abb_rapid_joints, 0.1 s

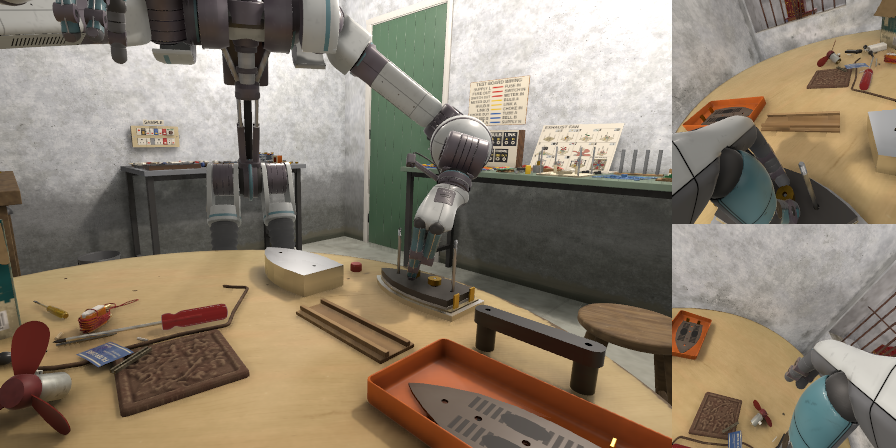R joints 82 58 -52 131 -126 93 -119, 613 -211 422, 0 0 -100, 100 0 0, 119, tips 21 -14 152, 30 130 154, 6 130 155. L joints 29 55 -30 106 68 -48 -4, 579 275 53, -13 -21 -97, -85 52 1, 8, tips 23 -37 153, 24 -77 155, 9 -54 83. Torso joints 502. Base. Camera 1236 -54 291, -95 25 -21, 25 97 0
T_ROB_R: MoveAbsJ [81.8,58.3,-52.2,131.0,-126.3,92.8,-119.4], vmax, fine, tool0;
T_ROB_R: g_MoveTo 119.0;
T_ROB_R: Set_thumb [21.3,-13.6,151.9];
T_ROB_R: Set_index [30.0,129.6,153.6];
T_ROB_R: Set_middle [5.7,130.3,154.5];
T_ROB_L: MoveAbsJ [28.9,54.8,-29.5,105.8,68.2,-48.3,-3.7], vmax, fine, tool0;
T_ROB_L: g_MoveTo 7.5;
T_ROB_L: Set_thumb [23.2,-37.3,153.3];
T_ROB_L: Set_index [23.5,-76.6,154.8];
T_ROB_L: Set_middle [8.8,-54.0,83.2];
Set_torso [502.3];
Set_base [0.0,0.0,0.0];

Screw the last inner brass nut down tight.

T_ROB_R: MoveAbsJ [81.7,58.2,-52.3,130.8,-126.4,92.7,-119.5], vmax, fine, tool0;
T_ROB_R: Set_index [30.0,129.5,153.6];
T_ROB_R: Set_middle [5.7,130.2,154.5];
T_ROB_L: MoveAbsJ [35.7,53.0,-32.8,98.6,83.7,-57.5,-29.6], vmax, fine, tool0;
T_ROB_L: g_MoveTo 0.0;
T_ROB_L: Set_thumb [21.7,-47.9,151.0];
T_ROB_L: Set_index [24.7,-67.0,152.0];
T_ROB_L: Set_middle [8.8,-54.0,79.2];
Set_base [-0.1,0.0,0.0];
